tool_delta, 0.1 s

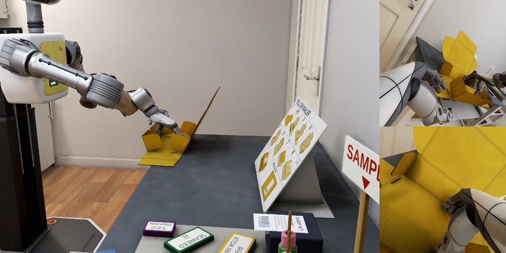R -95 498 1574, 1 100 -1, 98 -1 -20, 92, tips 10 -2 134, 25 105 136, 6 107 134, -11 107 131. L -168 468 1840, -18 27 -95, -98 2 19, 45, tips 13 -20 134, 25 -81 135, 6 -81 135, -11 -82 132. Base. Camera 1275, 0 26 97, 100 1 0

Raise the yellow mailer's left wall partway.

R500499506501500500499t499500500i500500500m501499501r500500500 L491515489501496512499t500499500i500500500m500500500r500500500 B500500500
